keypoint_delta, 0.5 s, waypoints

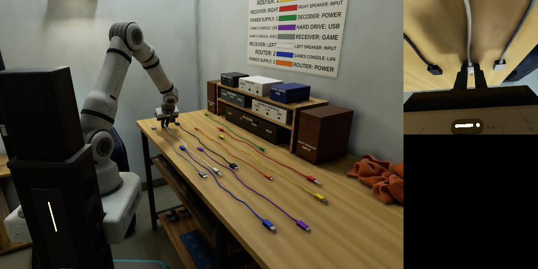R -213 474 1395, -25 82 51, -90 0 -44, 13. Base. Camera 491, -1 36 93, 100 3 0

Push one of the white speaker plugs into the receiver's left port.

R520467497508499500529499517 B500500500
